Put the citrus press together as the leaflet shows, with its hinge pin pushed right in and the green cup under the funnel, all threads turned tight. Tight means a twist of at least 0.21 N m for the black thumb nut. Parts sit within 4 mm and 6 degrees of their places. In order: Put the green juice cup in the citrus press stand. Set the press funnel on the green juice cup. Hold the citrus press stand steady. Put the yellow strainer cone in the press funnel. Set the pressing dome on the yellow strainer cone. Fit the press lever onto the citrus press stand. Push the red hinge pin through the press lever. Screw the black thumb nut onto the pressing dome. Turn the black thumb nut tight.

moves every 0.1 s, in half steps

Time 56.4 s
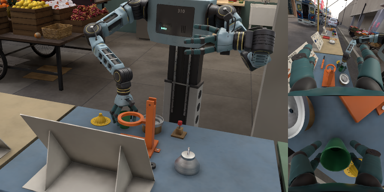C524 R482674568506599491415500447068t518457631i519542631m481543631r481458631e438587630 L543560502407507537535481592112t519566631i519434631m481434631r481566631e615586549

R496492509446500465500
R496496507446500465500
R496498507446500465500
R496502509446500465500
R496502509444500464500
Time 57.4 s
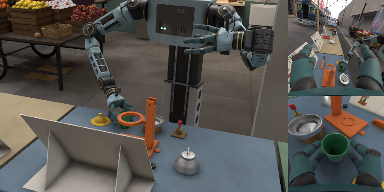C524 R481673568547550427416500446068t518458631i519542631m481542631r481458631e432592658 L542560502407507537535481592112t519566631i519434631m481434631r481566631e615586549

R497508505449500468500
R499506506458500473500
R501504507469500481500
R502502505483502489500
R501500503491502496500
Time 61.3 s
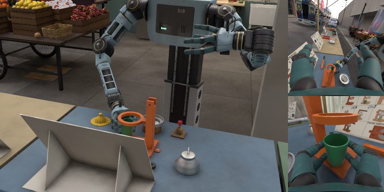C524 R487668538534517408406500465047t518469631i519533631m481530631r481471631e449608644 L543560502407507537535481592112t519566631i519434631m481434631r481566631e615586549

R515498461
R518500460501500503500
R516500463
R511500472
R506500483502500501500
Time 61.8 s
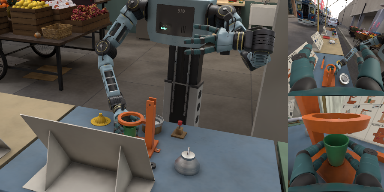C524 R490668530534518408406499465047t518469631i519533631m481530631r481471631e453609637 L543560502407507537535481592112t519566631i519434631m481434631r481566631e615586549

R504504491
R503506495
R503508499
R500508500
R501506503
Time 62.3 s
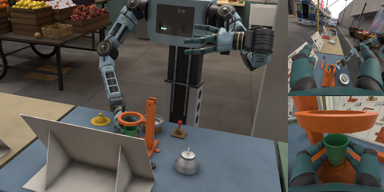C524 R490670528534519408406499465047t518469631i519533631m481530631r481471631e455609635 L543560502407507537535481592112t519566631i519434631m481434631r481566631e615586549

hold
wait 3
Rt500507499i500488498m500488498r500511498
Rt499500500i500499500m500501500r500501500
Rt500498500i500502500m500502500r500498500
Rt500496500i500504500m500504500r500496500
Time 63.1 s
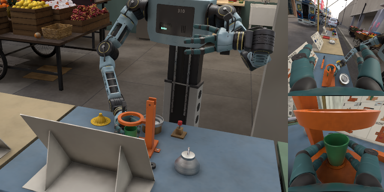C524 R491670528534519408406499465052t518467631i519535631m481532631r481469631e456609634 L543560502407507537535481592112t519566631i519434631m481434631r481566631e615586549

Rt500490500i500510500m500511500r500488500
Rt500478500i500522500m500522500r500476500
Rt500474500i500526500m500528500r500472500
Rt500481500i500521499m500523499r500477499
Rt500488499i500512499m500514499
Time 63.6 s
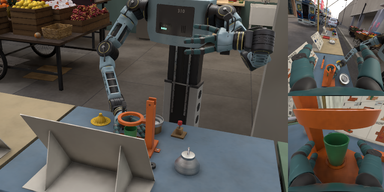C524 R491670528534519408406499465107t518438631i519562631m481561631r481439631e456609634 L543560502407507537535481592112t519566631i519434631m481434631r481566631e615586549

Rt500495500
hold
hold
R496496512r500499500
R489494526
R482492545
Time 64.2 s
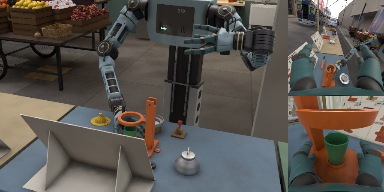C524 R490670529534519408406499465112t518435631i519565631m481565631r481435631e455609636 L543560502407507537535481592112t519566631i519434631m481434631r481566631e615586549

R476490562502500501500
R472480571506498501500
R467460571513494500500
R469428554520490501500
R476394531528486502500
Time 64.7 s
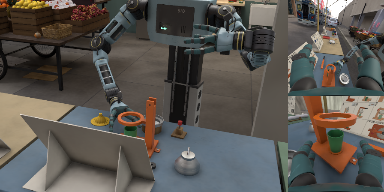C524 R484664542536526410407501463112t518435631i519565631m481565631r481435631e443604650 L543560502407507537535481592112t519566631i519434631m481434631r481566631e615586549

R488366505532482507500
R500352487535480511500e440410491
R519356480535478515500
R537374485534480517500
R555410505532480520500
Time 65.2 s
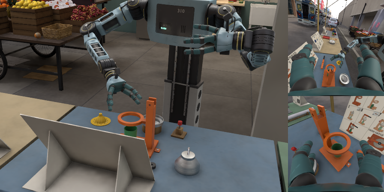C524 R484637541544550425412504452112t518435631i519565631m481565631r481435631e431588650 L542560502407507537535481592112t519566631i519434631m481434631r481566631e615586549

R571450528531480522500
R582490551533480528500
R586524569538480532500
R584550579542480536500
R577568583545480540500e533504429
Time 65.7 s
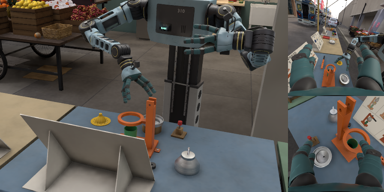C524 R501635551540575448420501440112t518435631i519565631m481565631r481435631e432585641 L543560502407507537535481592112t519566631i519434631m481434631r481566631e615586549

R567582577546480543500
R554592567544480542500
R539590548539484535500
R522574528526490524500
R507550512
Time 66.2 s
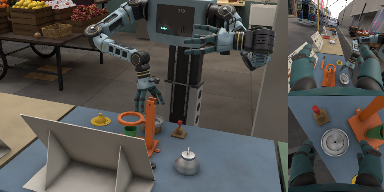C524 R512654564522595477428500431112t518435631i519565631m481565631r481435631e442589626 L543560502407507537535481592112t519566631i519434631m481434631r481566631e615586549

R499526506505498504500
hold
hold
R501500503
hold
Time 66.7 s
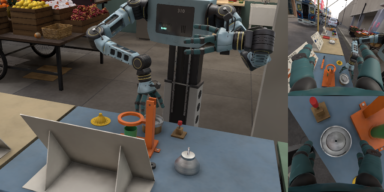C524 R512657565520596479428500430112t518435631i519565631m481565631r481435631e443590625 L543560502407507537535481592112t519566631i519434631m481434631r481566631e615586549

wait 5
R498498504
hold
hold
hold
R500508500
R503518499
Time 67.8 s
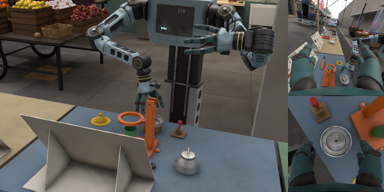C524 R512658565520596479428500430112t518435631i519565631m481565631r481435631e443590625 L543560502407507537535481592112t519566631i519434631m481434631r481566631e615586549

R507534495
R508546493
R509548491
R508542493
R506530496
